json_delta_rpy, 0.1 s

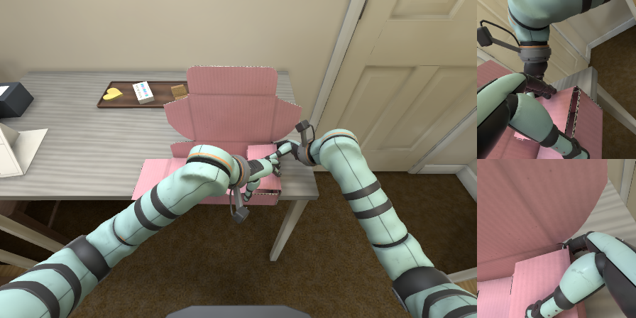R 537 -76 859, 1 88 -47, 83 -27 -49, 81, tips 13 -7 103, 18 89 104, 3 90 105. L 429 -59 879, 11 -14 -98, -60 78 -18, 81, tips 13 10 103, 17 -88 104, 4 -91 105. Base. Head 0 43. Camera 155 -1 1333, 61 0 -79, 0 -100 0

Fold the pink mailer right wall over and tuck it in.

{"right": {"position": {"x": -0.2, "y": 0.3, "z": 0.2}, "grip": 0.99}, "left": {"position": {"x": 0.0, "y": 0.0, "z": -1.2}, "middle": {"middle_x": 1.0, "middle_y": 0.5, "middle_z": -0.2}}}
